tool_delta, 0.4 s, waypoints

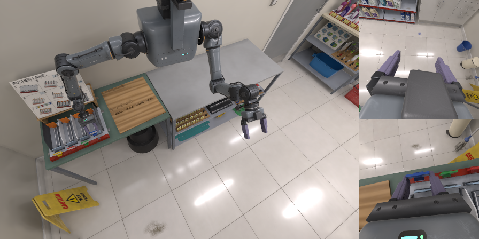R -594 1097 512, 29 78 -55, -88 0 -47, 51. L 410 710 338, 27 62 -73, -94 0 -35, 94. Base. Camera 2075, 4 87 50, 100 -4 0

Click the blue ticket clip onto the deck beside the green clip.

R473501540499500500490 L500500499500498500500 B500501500
